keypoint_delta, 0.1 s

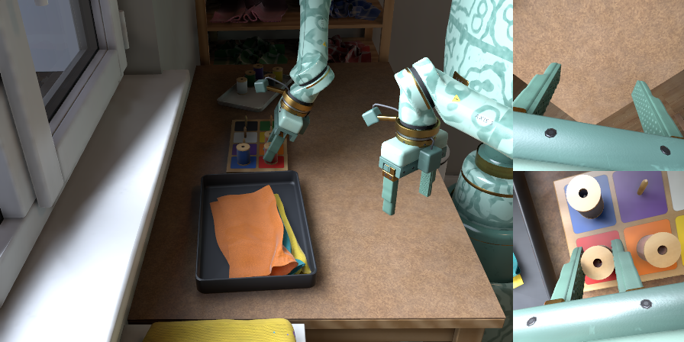R 11 671 1115, -44 90 1, 2 0 100, 29. L 248 588 811, 1 100 0, 82 0 57, 80. Base. Camera 715, -1 54 84, 100 3 0

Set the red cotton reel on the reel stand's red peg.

R500504500500499505499499495 L500500500 B500500500
